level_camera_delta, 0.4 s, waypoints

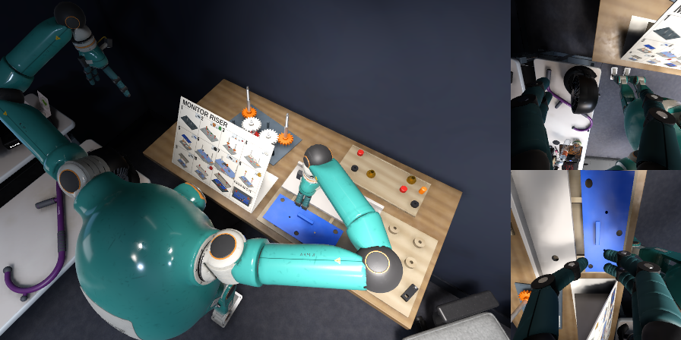R 142 866 436, -1 100 0, -53 0 -85, 22, tips 0 -20 146, 12 19 146, -12 19 147. L -507 660 764, 0 100 -1, 87 -1 -48, 126, tips 0 75 145, 12 -74 147, -12 -74 147. Base. Camera 1876, -2 84 54, 100 3 0

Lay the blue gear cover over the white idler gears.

R510593485500508500501t500500500i500500500m500500499 B500500500
